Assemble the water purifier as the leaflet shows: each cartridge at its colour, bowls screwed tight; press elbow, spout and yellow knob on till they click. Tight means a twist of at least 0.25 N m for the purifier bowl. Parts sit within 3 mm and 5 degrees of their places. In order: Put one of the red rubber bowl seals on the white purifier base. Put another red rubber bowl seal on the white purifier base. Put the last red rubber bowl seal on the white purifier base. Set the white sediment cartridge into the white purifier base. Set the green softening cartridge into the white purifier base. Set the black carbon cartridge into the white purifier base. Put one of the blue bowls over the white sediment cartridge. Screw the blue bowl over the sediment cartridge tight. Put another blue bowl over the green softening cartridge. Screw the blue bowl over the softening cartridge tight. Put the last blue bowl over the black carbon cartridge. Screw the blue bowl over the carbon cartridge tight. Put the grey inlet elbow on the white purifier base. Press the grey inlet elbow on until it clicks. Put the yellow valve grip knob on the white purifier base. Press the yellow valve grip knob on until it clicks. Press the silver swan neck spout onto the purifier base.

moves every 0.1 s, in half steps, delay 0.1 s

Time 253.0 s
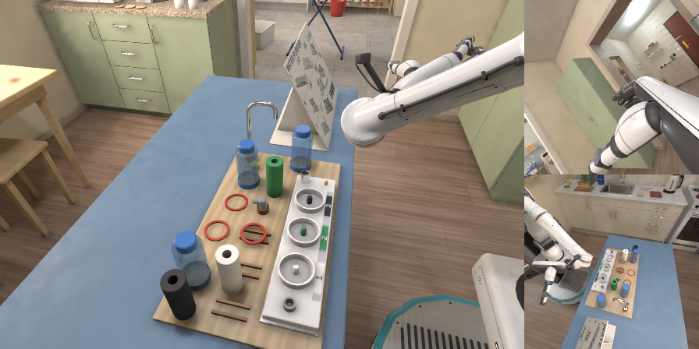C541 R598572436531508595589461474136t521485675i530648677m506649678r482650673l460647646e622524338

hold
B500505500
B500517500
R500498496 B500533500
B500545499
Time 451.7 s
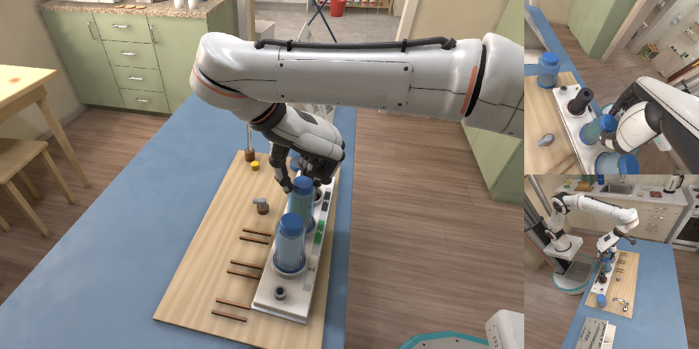C541 R520608365501600500592499538024t523536676i521598678m509564589r487561579l468559572e587539309

R503496499501426503500t499494500i500505500m500499505r499499502l501500502
R501496498501420503500m500499508r499498505l502497507
R501496498502416501500i500502500m500500508r500495507l502496507
R502496497502414501500t499499500m500500508r500498508l500499505
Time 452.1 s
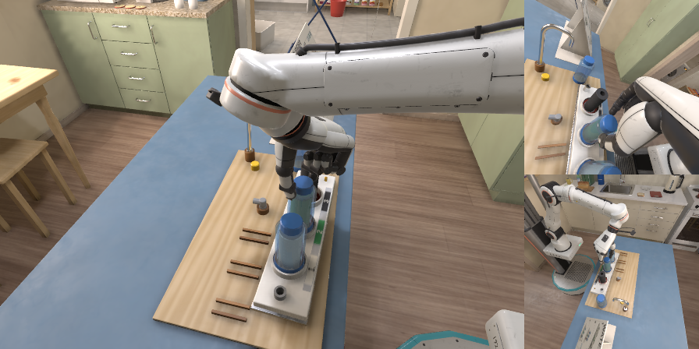C541 R520607365502600499555500584031t522531676i521603678m509563597r486558585l469556578e603528301

R504496498501410503500m500500503l500500504
R503496499501406503500m500500503r500501505l500501504
R504496498501406503500m500500503r500500503
R504496498501410505500r500500503l501500502
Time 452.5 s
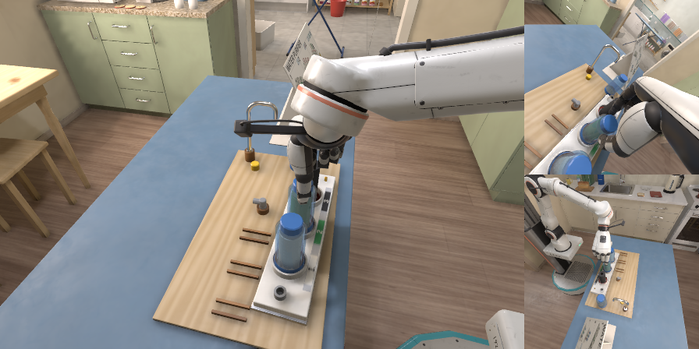C541 R520608364503600499488501599031t521530676i521603678m509563602r486557592l469557583e622521296

R504496500501420505500m500500503
R504496500500434504500l501499501
R503498499501442503500m500499502
R502498501501446503500l500499501
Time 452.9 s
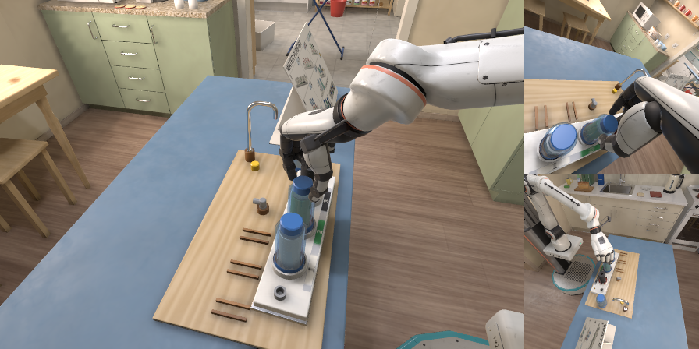C541 R520607364502600500438501579031t521530676i521603678m509562605r486557593l470556584e632520293

R502498501500452504500
R503498502498454503500
R503498502499456502500
R502498501499456502500
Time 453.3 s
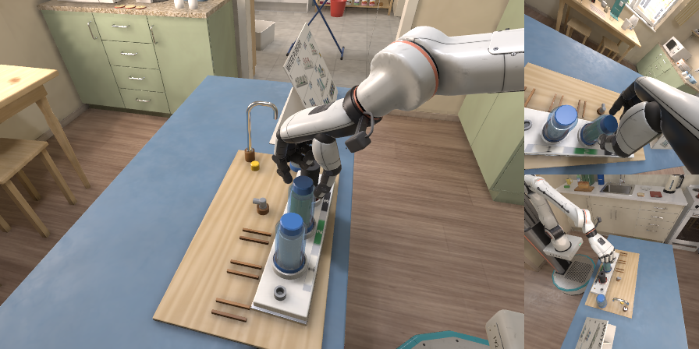C541 R520607364501600501414501552031t521530676i521603678m509562605r486557593l469555585e633519293

R502498501499454502500
R502498501499452502500
R502500501497450501500
R502500501497448501500
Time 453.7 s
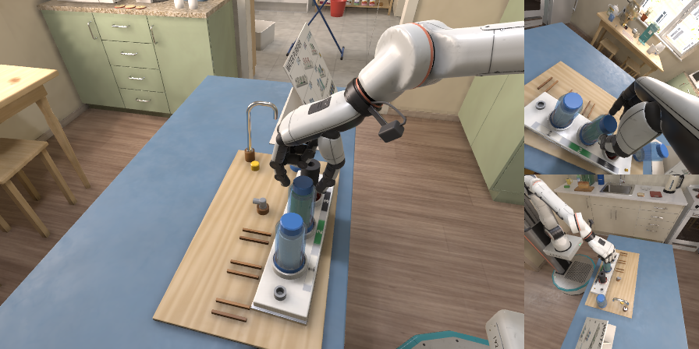C541 R520607364501600501402501517031t521530676i521603678m509562605r486557593l469555585e630520297

R500500500497442501500
R500498500497436501500
R500500500498432499500
R503500499498422499500
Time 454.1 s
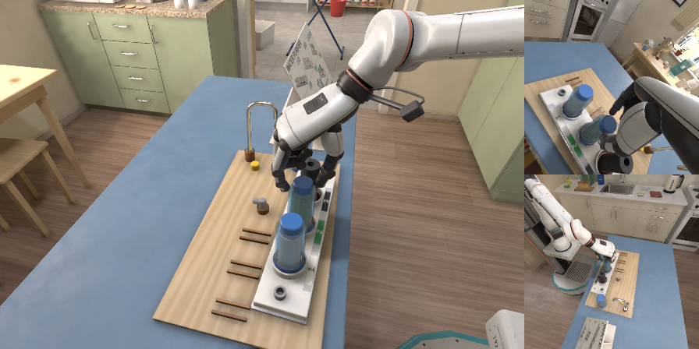C541 R520607364500600502405501470031t521530676i521603678m509562605r486557593l469555585e622523306

R503500499497418498500
R502500501497418498500
R500500500498418496500
R500500500496420495500
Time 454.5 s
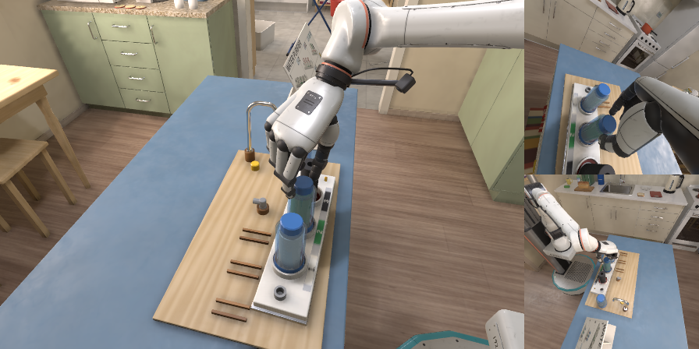C541 R520607365499600502440501420031t521530676i521603678m509562605r486557593l469555585e609530320

R500500500496432495500
R501502498498466496500
hold
hold
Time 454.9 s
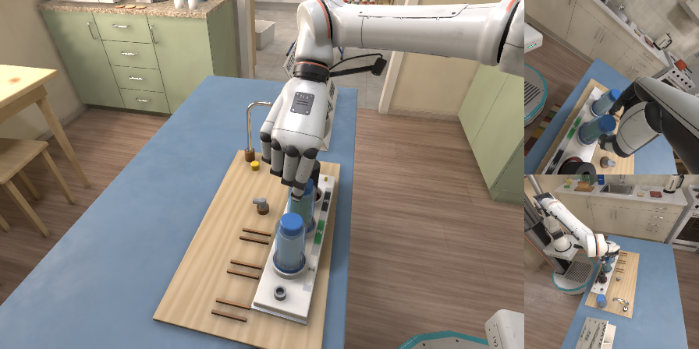C541 R520607364499600501467500405031t521530676i521603678m509562605r486557593l469555585e601536326

hold
Rt500504500i500494500
Rt500505500
Ri500493499
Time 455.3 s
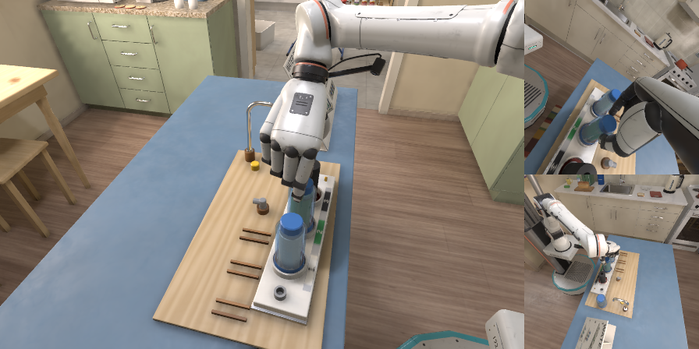C541 R520607364500600500467500406025t521533676i522598678m509562605r486557593l469555585e601537326

Rt500504500i500493499
Rt500504500
Rt500502499i500498499
Rt500507498i501493498m500500497r500500497l501501497
Rt501511497i502489497m500499495r500500496l501501496
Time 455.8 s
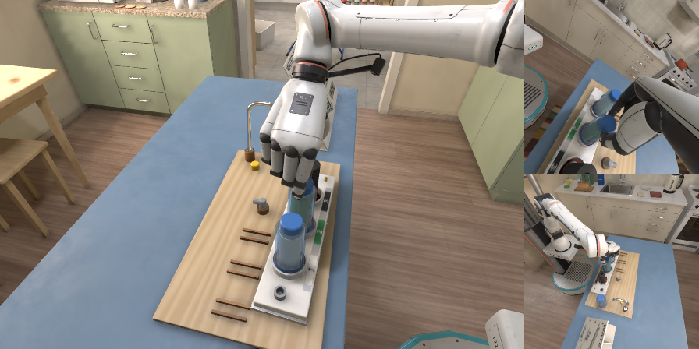C541 R520607364500600500467500406021t521536676i522595678m509562605r486557593l470556584e601537326

R503496499500512500500t501511498r500500496
R503496499500542500500i501489498m500500495r500500496l501501496
R503496499500568500500m500500495r500500496
R503496499501580503500m500500496r500501496l501501497
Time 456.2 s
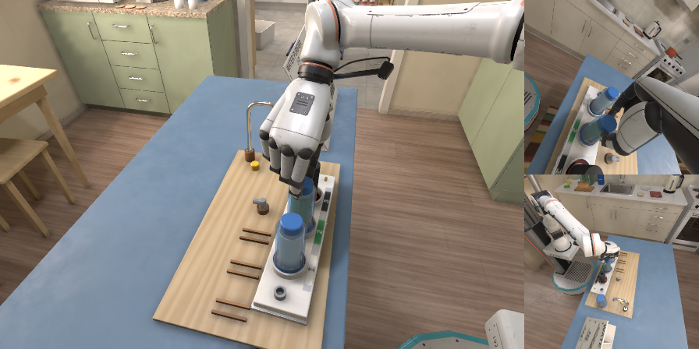C541 R520608364502600500442501418020t521536676i522594678m509561598r486557587l470557578e607532322

R503496499501584503500m500500496r500501496l500501497
R503496499502586504500t502511498m500500496r500501496l500501497
R504496498502584504500m500500496r500501496l500501497
R504496498502578504500m500501497l500501497
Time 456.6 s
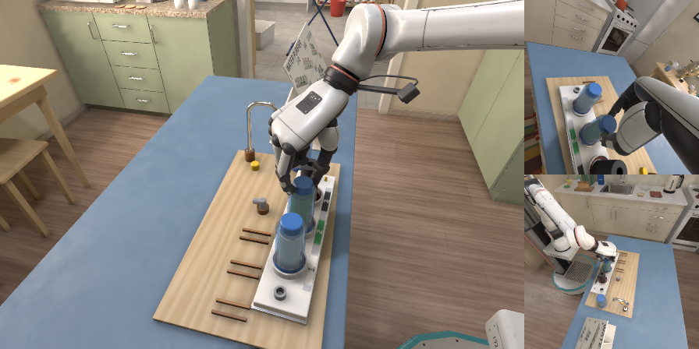C541 R520608364502600499405501469020t520536676i522594678m510561592r486558582l470558574e620523308

R504496498502570504500t503511498m500502498r499502498
R502496497505564503500
R502496497504558500500m500502498r499502499
R502496497503554502500
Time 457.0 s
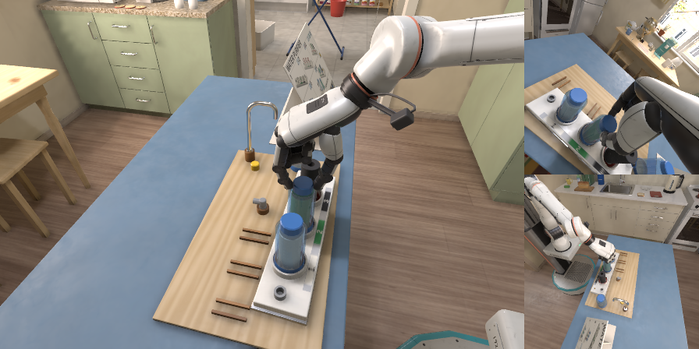C541 R520608365501600499402501518021t520537676i521595678m510563590r486560580l469559573e629520298

R502496497503548502500
R502496497502546501500
R502496497502546501500
R502496497503546499500
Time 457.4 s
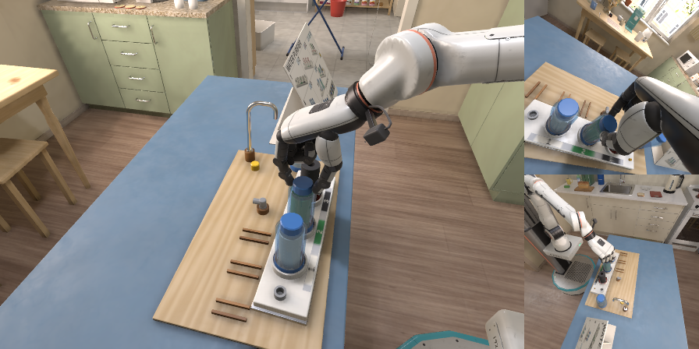C541 R520608365500600499415501552021t520537676i521595678m510564589r485561580l469559572e633519293

R500496496503546499500
R499496497501548498500
R499496497501550498500
R499498497503552499500
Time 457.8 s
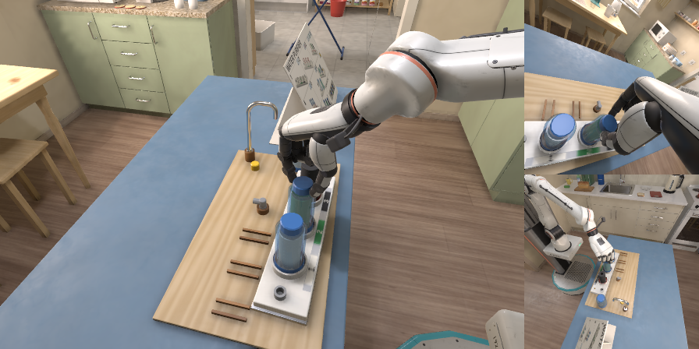C541 R520608365500600499439501579021t520537676i521595678m510564589r485561580l469559572e633519293

R499496497503560499500
R499496497501574498500
R499496497501584498500
R499496497501590498500
